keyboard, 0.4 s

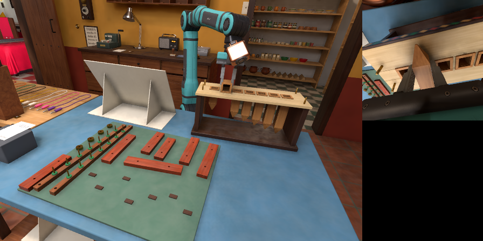R 208 243 824, -5 98 -19, 97 0 -23, 33. Base. Camera 1248, 2 47 88, 100 -4 0

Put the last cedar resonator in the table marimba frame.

> d1 f1 z22
